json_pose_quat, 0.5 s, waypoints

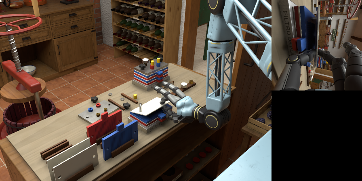R 704 -224 106, 97 7 -23, 23 0 97, 0, tips 0 -12 174, 30 94 176, 0 9 177, -30 94 176. Base. Camera -8 564 810, 65 -56 -51, -66 -75 -1
{"arm": {"position": [0.704, -0.224, 0.106], "rotation": [0.420, 0.540, 0.568, 0.458], "gripper": 0.000, "thumb": [0.000, -0.012, 0.174], "index": [0.030, 0.094, 0.176], "middle": [0.000, 0.009, 0.177], "ring": [-0.030, 0.094, 0.176]}, "base": [0.000, 0.000, 0.000]}

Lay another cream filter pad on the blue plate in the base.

{"arm": {"position": [0.704, -0.223, 0.109], "rotation": [0.418, 0.551, 0.572, 0.441], "gripper": 0.001, "thumb": [0.000, -0.013, 0.174], "middle": [0.000, 0.010, 0.177]}, "base": [0.000, 0.000, 0.001]}
